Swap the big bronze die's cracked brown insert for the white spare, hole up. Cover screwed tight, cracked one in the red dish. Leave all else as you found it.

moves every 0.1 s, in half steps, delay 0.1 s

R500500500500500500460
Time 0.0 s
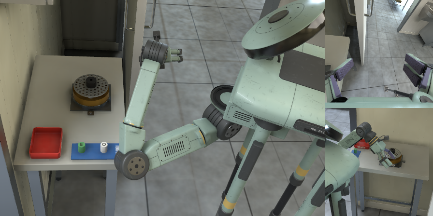C543 R526721551516564575597476500120e505748445

R486502497490506513460
R464506492476516535460
R440512487454524555460
R420514482434528568460
R411514480426532570460e505336531
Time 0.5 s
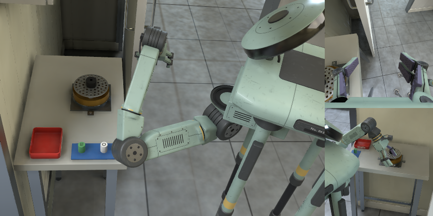C543 R517723549503583556599504490097e503737448

R408512479426536565467e540318507
R409510477443542549500e544366496
R410510478462550532500e520452496
R409512481475554518500e508492492
R410514483479556511500e505500491
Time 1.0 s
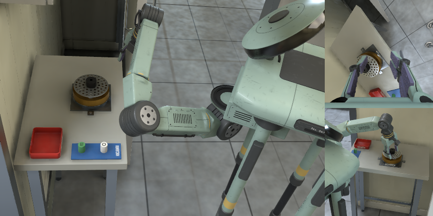C543 R493726543474595515577530443060e508704452

R413512481478554501500e492508508
R413514481475554487500e482508528
R412518484474554476500e484490542
R417520484477550473500e481492552
R434522485484542479500e482498545
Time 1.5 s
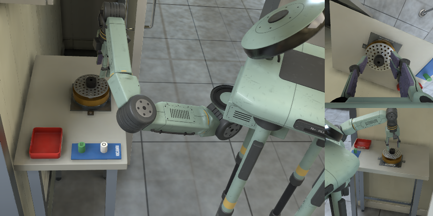C543 R469729539490599505540509409060e505704456

R455526491492532486500e490496528
R475520493497520493500e499492512
R490510498e503494501
hold
hold
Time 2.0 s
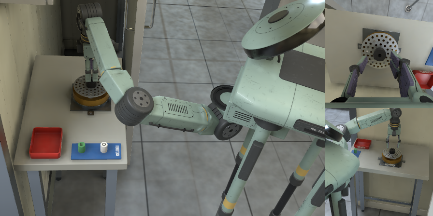C543 R461734537500600500521500402060e503703463

hold
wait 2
R502516499500480500492
R503534497500460500500
R503544497500460500500
R501542497500468500500
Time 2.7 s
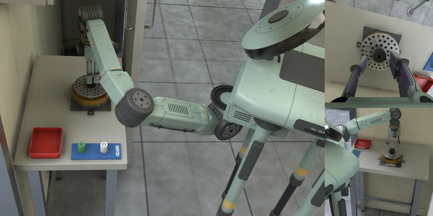C543 R461737537500600500535500406054e504704462

R502532499500482500500
R502522499500494500473
R500510500
hold
hold
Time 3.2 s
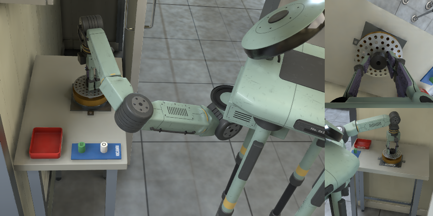C543 R462745536500600500549500413042e503706459

hold
hold
hold
hold
hold
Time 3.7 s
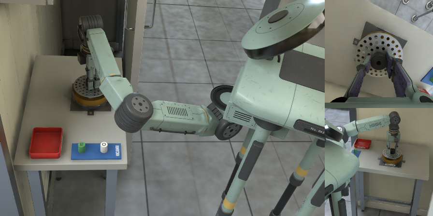C543 R462745537500600500548500413037e503706459

hold
R500500500500462500500
R500500500500422500500
R500500500500392500500
R502500499500384500500
